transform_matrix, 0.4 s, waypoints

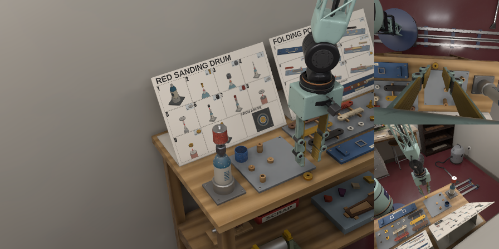R 479 -276 85, 3 -2 -100, 100 -9 3, 42. Camera 1191 562 994, -31 -75 -58, -89 44 -10
matrix: 0.092 0.995 0.031 0.479 0.996 -0.092 -0.017 -0.276 -0.014 0.033 -0.999 0.085; gripper: 0.042

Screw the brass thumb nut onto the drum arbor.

matrix: 0.031 1.000 -0.002 0.476 1.000 -0.031 0.000 -0.276 0.000 -0.002 -1.000 0.020
